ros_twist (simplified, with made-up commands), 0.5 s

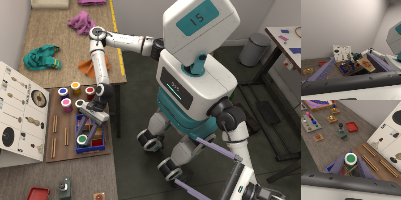R 554 -119 89, 63 24 -74, 36 -93 0, 49. L 353 295 424, 39 -92 -7, -83 -39 40, 128. Base. Camera 646 393 1042, -42 -45 -79, -81 57 10

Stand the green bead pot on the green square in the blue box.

right_twist: {linear: {x: 0.000, y: -0.001, z: -0.007}, angular: {x: 0.00, y: 0.00, z: 0.00}}
right_gripper: {position: 0.064}
left_twist: {linear: {x: 0.000, y: 0.000, z: 0.000}, angular: {x: 0.00, y: 0.00, z: 0.00}}
left_gripper: {position: 0.128}
cmd_vel: {linear: {x: 0.000, y: 0.000}, angular: {z: 0.000}}
